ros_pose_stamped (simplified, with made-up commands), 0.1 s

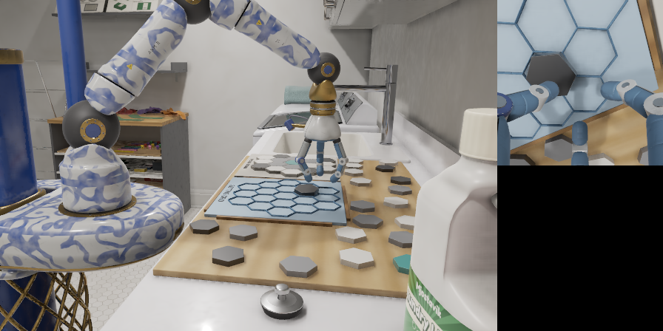R 535 207 64, 2 4 -100, 84 55 3, 50, tips 0 -33 146, 28 16 146, -29 16 147. Base. Camera 526 -784 328, -16 96 -24, 99 17 0
pose: {position: {x: 0.5346, y: 0.2072, z: 0.0639}, orientation: {x: -0.476, y: -0.879, z: -0.020, w: 0.001}}
gripper: {position: 0.0495}
thumb: {thumb_x: 0.0000, thumb_y: -0.0331, thumb_z: 0.1465}
index: {index_x: 0.0281, index_y: 0.0161, index_z: 0.1463}
middle: {middle_x: -0.0285, middle_y: 0.0162, middle_z: 0.1467}
base: {forward: 0.0000, left: 0.0000, turn_left: 0.000}

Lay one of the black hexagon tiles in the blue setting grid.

pose: {position: {x: 0.5066, y: 0.1905, z: 0.0683}, orientation: {x: -0.425, y: -0.904, z: -0.048, w: 0.005}}
gripper: {position: 0.0500}
thumb: {thumb_x: 0.0000, thumb_y: -0.0332, thumb_z: 0.1465}
index: {index_x: 0.0281, index_y: 0.0162, index_z: 0.1463}
middle: {middle_x: -0.0285, middle_y: 0.0166, middle_z: 0.1467}
base: {forward: 0.0001, left: -0.0001, turn_left: 0.001}
